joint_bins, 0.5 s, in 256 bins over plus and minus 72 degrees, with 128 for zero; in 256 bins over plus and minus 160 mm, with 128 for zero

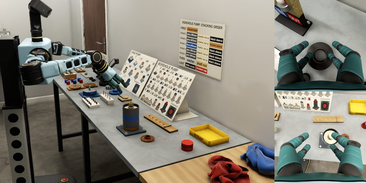R joints 83 96 -75 127 -93 57 -76, 477 -328 240, 60 22 -77, 34 -94 0, 57, tips 19 -36 131, 19 36 131, -19 36 131, -19 -36 131. L joints 28 78 -42 60 -116 37 -53, 483 739 50, 46 45 -77, 71 -71 0, 59, tips 19 38 131, 19 -37 131, -19 -30 132, -19 29 133. Torso joints 700. Base. Camera 248 -1877 708, 20 93 -30, 98 -20 0

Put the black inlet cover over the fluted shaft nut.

128 128 128 128 128 128 128 130 128 128 128 128 128 128 128 128 128 128 128 128 117 157 121 178 124 119 152 136 128 128 128 128 128 128 128 128 128 128 128 128 128 128 128 128
